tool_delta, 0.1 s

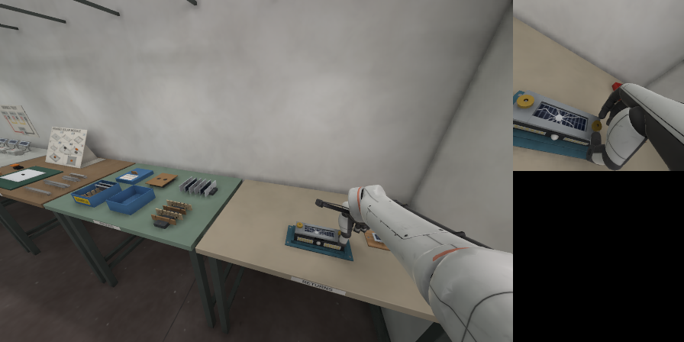R 329 511 474, 1 100 4, 51 -4 86, 19, tips 24 38 155, 24 95 156, 9 62 105, -14 57 94, -30 56 85. Base. Camera 576, 0 45 89, 100 0 0

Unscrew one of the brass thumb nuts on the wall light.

R500500503500500499499t501501500i500500500m500500500r500499500l500500500
